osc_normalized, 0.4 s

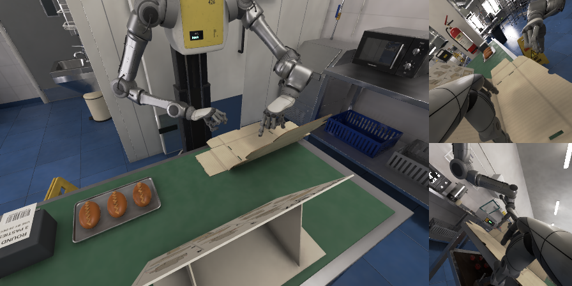R 419 -67 893, 48 51 -72, 51 51 70, 22, tips 15 24 122, 17 77 124, 7 47 80, -11 43 72. L 613 66 946, 10 0 -99, -5 100 -1, 73, tips 9 10 133, 16 -112 134, 7 -47 80, -11 -43 72. Base. Camera 1112 -461 1420, -70 36 -62, 47 88 -2

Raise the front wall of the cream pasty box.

[0.143, 0.035, -0.112, -0.010, -0.009, 0.014, 0.57, 0.000, 0.000, 0.000, 0.000, 0.000, 0.000, 0.000, 0.000, 0.000, 0.000, 0.000, 0.000, 0.032, -0.038, -0.294, 0.030, -0.007, 0.000, -0.16, 0.004, -0.051, 0.006, 0.001, 0.063, 0.007, 0.000, 0.000, 0.000, 0.000, 0.000, 0.000, 0.000, 0.000, 0.000]
